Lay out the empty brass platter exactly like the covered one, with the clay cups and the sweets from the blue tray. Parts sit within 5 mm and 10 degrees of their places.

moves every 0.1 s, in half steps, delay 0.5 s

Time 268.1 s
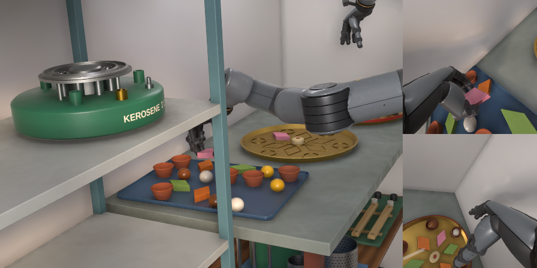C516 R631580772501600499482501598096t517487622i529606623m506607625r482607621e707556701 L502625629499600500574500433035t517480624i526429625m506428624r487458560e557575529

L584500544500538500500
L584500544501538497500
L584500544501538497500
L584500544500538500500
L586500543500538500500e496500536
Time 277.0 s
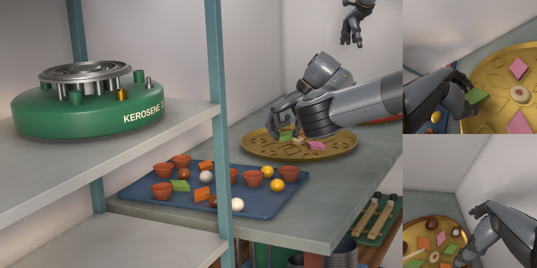C516 R631580772501600500482501598096t517487622i529606623m506607625r482607621e707556701 L557626659500600500600500491035t517479623i526427625m506427624r487459561e562588569

hold
hold
hold
L504514499
L505526496
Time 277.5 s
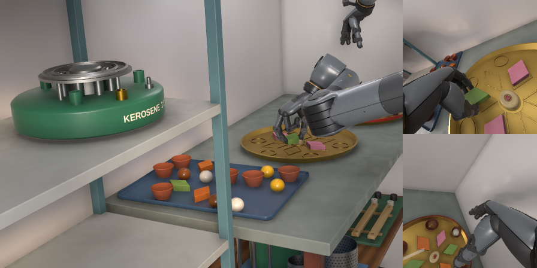C516 R631580772501600500482501598096t517487622i529606623m506607625r482607621e707556701 L560629662500600500599500511035t517479623i526427625m506427624r487459561e566590576

L503530497
L499526498t500497500i500502500r500500499
L500518500t500499500i500501500m500501500
Lt500501500i500499500m500499500r500500501
L500502500t500501500i500498500m500498500r500500501
Lt500502500i500498500m500497500
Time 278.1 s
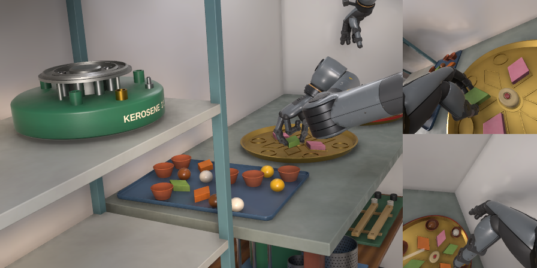C516 R631580772501600499482501598096t517487622i529606623m506607625r482607621e707556701 L560633661500600500599500511035t517479623i526427625m506427624r487459561e566592575

Lt500502500i500498500
Li500498500
L502498499m500499500r500501502
L499486498t500501500r500501504
L495472498r500501505
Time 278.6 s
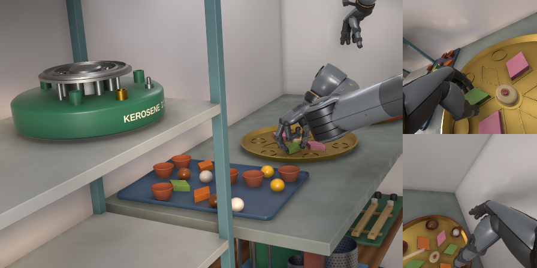C516 R631580772501600499482501598096t517487622i529606623m506607625r482607621e707556701 L560636661500600500599500511038t517480623i526426625m506426625r487459561e567593575

L480456492t500501500e486476492
L462444484500498500500e481470484
L437452474e477472472
L417464465500496500500t500503500i500497500m500497500e475474462
L406480460r500500501
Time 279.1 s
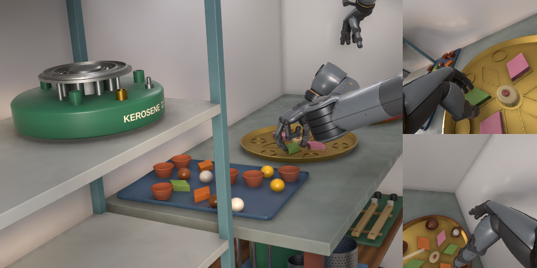C516 R631580772501600499482501598096t517487622i529606623m506607625r482607621e707556701 L560633661500600500599500511042t516482623i526424625m506424625r487460564e566593575

L403492461500496500500
L403500461
L403498461500496500500
L404500459
L404500459501498502500e490484472
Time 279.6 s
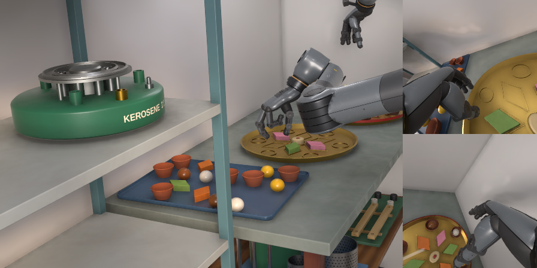C516 R631580772501600499482501598096t517487622i529606623m506607625r482607621e707556701 L542623654500600500599500513046t516484623i526422625m506422625r487460566e560585566

L404502459501496502500e492484477
L406504460e494488485
L417512467500496500500e498492490
L435516475
L460518485501498502500
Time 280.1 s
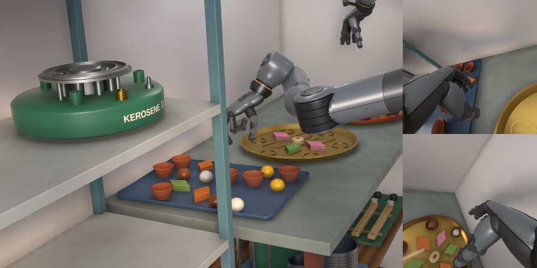C516 R631580772501600499482501598096t517487622i529606623m506607625r482607621e707556701 L515623643500600500599500516048t516485623i526421625m506421625r487460567e557582557

L482516492501498502500
L495510498
hold
hold
hold
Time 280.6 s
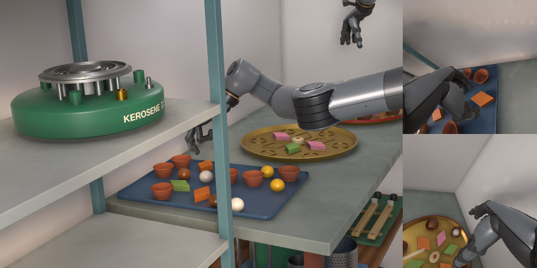C516 R630580772501600500482501598096t517487622i529606623m506607625r482607621e707556701 L495626635501600500598500519048t516485623i526421625m506421625r487460567e557581555

hold
L503518501t500499500i500501500m500502500
L505534502500502500500
L503542503500504500500
L501538502t500497500i500503500m500502500
L500528500t500495500i500505500m500505500
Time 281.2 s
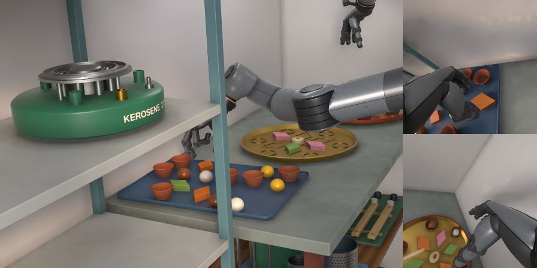C516 R631580772501600500482501598096t517487622i529606623m506607625r482607621e707556701 L494627635500600500598500520048t516485623i526421625m506421625r487460567e557581556

L502516499m500505500
Lt500496500i500505500m500505500
Lt500497500i500505500m500505500
Lt500501500i500501500m500501500
Lt501496499i500501499m500501499r500500499
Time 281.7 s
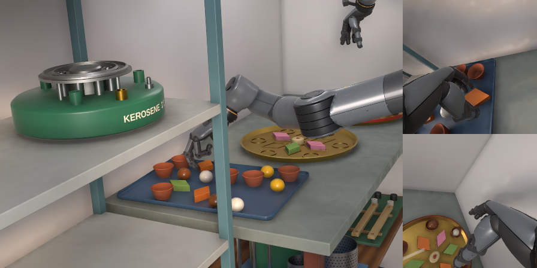C516 R631580772501600499482501598096t517487622i529606623m506607625r482607621e707556701 L495637635500600500598500518042t516483623i526424625m506424625r487460567e558585556

L500498500t501495499m500501499r500500497
L500490500t501493499i500502499m500502499
L505476502500502500500t500495500i500503500m500503500r500500497
L521458509500508500500r500500497
L537448520500514500500r500500497
L563454532500522500500e494484489
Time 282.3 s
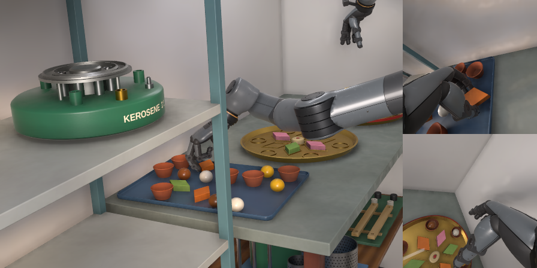C516 R631580772501600499482501598096t517487622i529606623m506607625r482607621e707556701 L495637635500600500598500518036t517480623i526427624m506428624r487460566e558586556

L586468543500530500500e495490493
L595482548500532500500r500499499e499496496
L597494549499532498500
L598500551499532498500
L598500551500532500500
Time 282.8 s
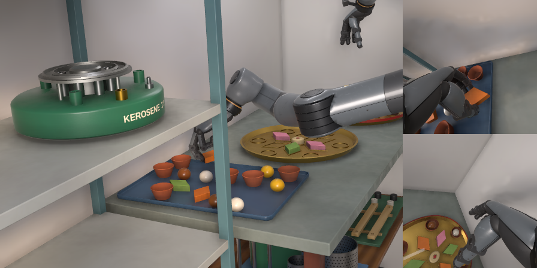C516 R631580772501600499482501598096t517487622i529606623m506607625r482607621e707556701 L501628638500600500599500510035t517480624i526428625m506428625r487460562e557582554

L598500551500532500500
L599500549499532498500e505502526
L599498549501532497500
L598498551502534499500
L598502551500532500500
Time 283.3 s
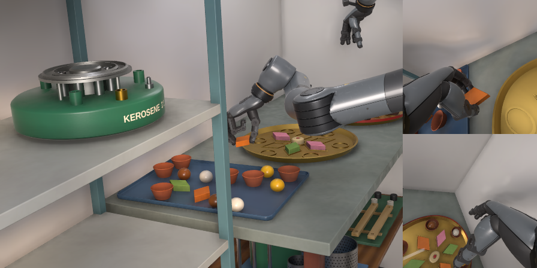C516 R631580772501600499482501598096t517487622i529606623m506607625r482607621e707556701 L527625652500600500598500480035t517480624i526428625m506428625r487459560e557584556

L597500549500532500500e513502542
L597502549499532498500e514498544
L596506548499532498500e516500543
L584512542502532499500
L566516535502532499500
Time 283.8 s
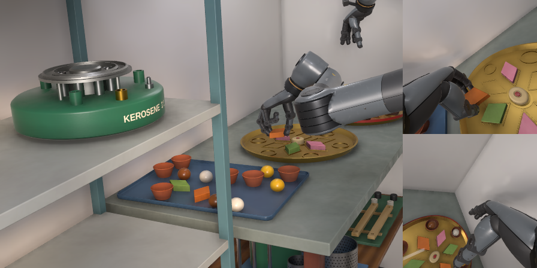C516 R631580772501600500482501598096t517487622i529606623m506607625r482607621e707556701 L554625666500600500587500451035t517480624i526428625m506428625r487459560e560586565

L540520522500526500500
L518518508500518500500
hold
hold
hold
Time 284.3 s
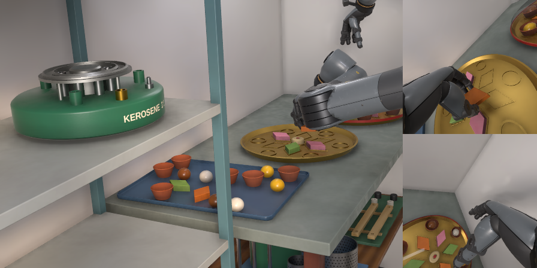C516 R631580772501600499482501598096t517487622i529606623m506607625r482607621e707556701 L581627679500600500566500425035t517480624i526428625m506428625r487459560e564586575

L500500500
hold
hold
L501514502500504500500
L500526504500506500500
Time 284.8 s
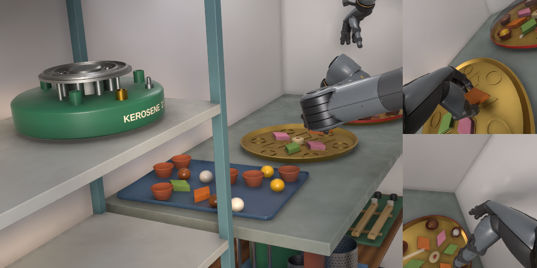C516 R631580772501600499482501598096t517487622i529606623m506607625r482607621e707556701 L583630680500600500560500420035t517480624i526428625m506428625r487459560e564587575

L499530503500506500500
L498526501500504500500t500497499i500501500m500502499r500499499
L500516500t500499500m500501500r500500499
L500508500t500501500i500499500m500499500r500501500
Lt500501500i500499500m500498500r500501501
Lt500502500i500498500m500497500
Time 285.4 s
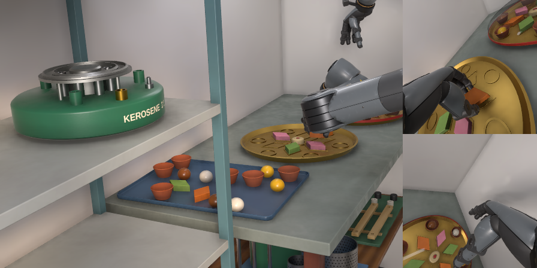C516 R631580772501600499482501598096t517487622i529606623m506607625r482607621e707556701 L583634681500600500557500418035t517480624i526428625m506428625r487459560e565589575

Lt500502500i500497500m500497500
Lt500503500i500497500m500497500
L499498498t500501500m500497500r500500502
L499486498r500500504
L496472495m500499500r500500505
